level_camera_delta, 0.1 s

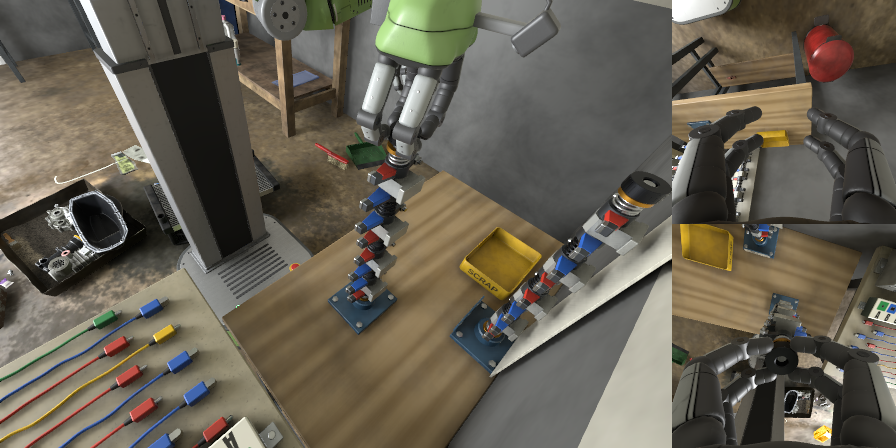R 82 189 291, 0 100 0, -55 0 -84, 16, tips 19 -17 129, 18 14 131, -18 12 130, -18 -16 132. L 227 346 771, 22 89 -39, 86 0 51, 50, tips 19 33 147, 18 -33 147, -18 -33 147, -18 33 147. Base. Camera 1285, 4 75 66, 100 -5 0

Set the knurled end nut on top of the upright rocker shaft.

R500500500500457500507t500495500i500506500m500506500r500495500 L500500500500500500499t500500500i500500500m500500500r500500500 B500500500
